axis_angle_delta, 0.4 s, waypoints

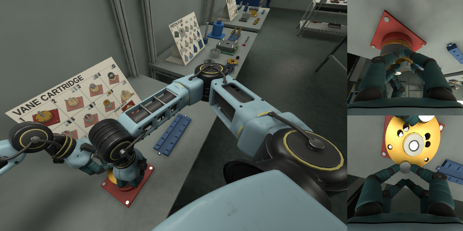R 301 -27 114, 0 0 -100, 68 -73 0, 17, tips 19 -16 130, 19 17 130, -19 6 130, -19 -4 131. L 401 36 105, -21 -41 -88, 89 -46 0, 0, tips 19 3 130, 19 -6 130, -19 -17 131, -19 17 131. Base. Camera 117 -45 574, 53 -38 -76, -58 -81 0

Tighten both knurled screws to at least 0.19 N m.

right position: 0.0 0.1 0.0; rotation: -0.12 -0.53 -0.84 0.2; gripper: 0.3; thumb: 0.1 2.3 -1.0; index: -0.5 -3.6 -2.3; middle: 0.0 -3.3 -2.5; ring: 0.0 3.4 -2.7
left position: 0.5 -0.3 0.0; rotation: 0.00 0.01 -1.00 16.7; thumb: 0.0 -2.2 -1.5; index: 0.0 3.3 -2.6; middle: 0.0 3.6 -2.2; ring: 0.0 -3.6 -2.2
base: 0.0 0.0 0.0
